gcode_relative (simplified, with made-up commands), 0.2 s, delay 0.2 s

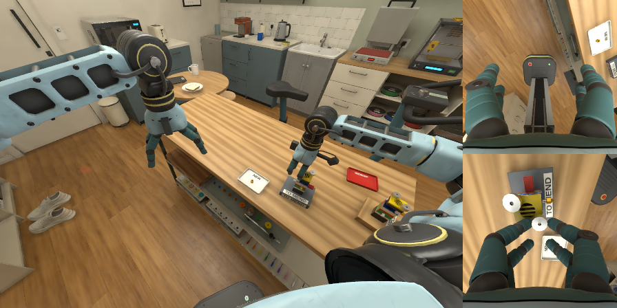R 385 -388 141, 0 -1 -100, -51 86 -1, 20, tips 18 -18 131, 19 19 131, -19 17 131, -19 -18 131. L 457 -2 312, 0 0 -100, 0 -100 0, 112, tips 19 66 131, 19 -66 131, -19 -66 131, -19 66 131. Base. Camera 129 -31 606, 65 -25 -71, -35 -94 0

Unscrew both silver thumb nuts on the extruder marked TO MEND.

T1 G91 G1 X0.0 Y0.0 Z0.0 A0.0 B0.0 C0.0 S0.1
T1 M100 (thumb) 0.0 11.8 -6.6
T1 M100 (index) 0.0 -19.1 -10.2
T1 M100 (middle) 0.0 -19.1 -10.6
T1 M100 (ring) 0.0 18.9 -10.6
